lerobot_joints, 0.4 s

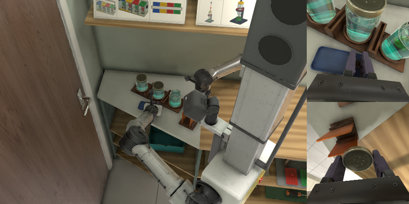R joints 127 63 -115 132 -72 86 62, 370 -272 162, 0 0 -100, 5 -100 0, 65. L joints 105 -3 -131 80 10 -5 -70, 596 -174 38, 38 -73 -57, -89 -46 0, 13. Torso joints 233. Base. Camera -157 672 1540, 41 -45 -79, -76 -64 -3
{"right_j1.pos": 127.3, "right_j2.pos": 62.7, "right_j3.pos": -115.2, "right_j4.pos": 132.0, "right_j5.pos": -72.1, "right_j6.pos": 85.5, "right_j7.pos": 62.1, "right_grip.pos": 69, "left_j1.pos": 105.1, "left_j2.pos": -2.8, "left_j3.pos": -131.3, "left_j4.pos": 80.4, "left_j5.pos": 10.0, "left_j6.pos": -4.9, "left_j7.pos": -70.1, "left_grip.pos": 14, "t1.pos": 233.4, "forward.pos": 0.0, "left.pos": 0.0, "turn_left.pos": 0.0}

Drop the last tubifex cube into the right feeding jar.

{"right_j1.pos": 127.3, "right_j2.pos": 62.7, "right_j3.pos": -115.2, "right_j4.pos": 132.0, "right_j5.pos": -72.1, "right_j6.pos": 85.6, "right_j7.pos": 62.1, "right_grip.pos": 59, "left_j1.pos": 108.9, "left_j2.pos": -1.9, "left_j3.pos": -128.2, "left_j4.pos": 79.6, "left_j5.pos": 8.0, "left_j6.pos": 5.1, "left_j7.pos": -71.2, "left_grip.pos": 13, "t1.pos": 233.4, "forward.pos": 0.1, "left.pos": -0.1, "turn_left.pos": 0.0}
